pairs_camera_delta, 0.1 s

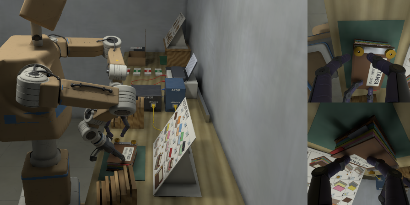R -154 238 1524, 44 55 71, -70 -29 66, 33, tips 0 -25 146, 0 24 147. L -175 151 1639, -3 93 37, 100 1 5, 32, tips 0 25 146, 0 -24 147. Base. Camera 859, 2 -93 -37

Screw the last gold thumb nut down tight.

R: position x=-1 y=+5 z=+0 rotation rx=-0.5 ry=-0.2 rz=+0.1 grip=+5 thumb thumb_x=+0 thumb_y=-2 thumb_z=+1 index index_x=+0 index_y=+3 index_z=+1 | L: position x=+0 y=+0 z=+0 rotation rx=+1.0 ry=-24.5 rz=-10.1 grip=-1 thumb thumb_x=+0 thumb_y=+0 thumb_z=+0 index index_x=+0 index_y=+0 index_z=+0
